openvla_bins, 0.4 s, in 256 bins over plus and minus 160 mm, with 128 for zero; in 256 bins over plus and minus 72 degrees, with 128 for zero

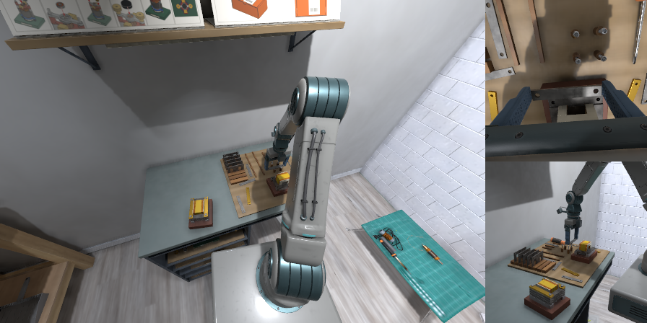R 174 22 858, -1 68 74, 96 -21 20, 96. Base. Camera 749, 0 -68 -73

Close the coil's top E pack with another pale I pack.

142 142 117 128 128 128 217 128 128 128
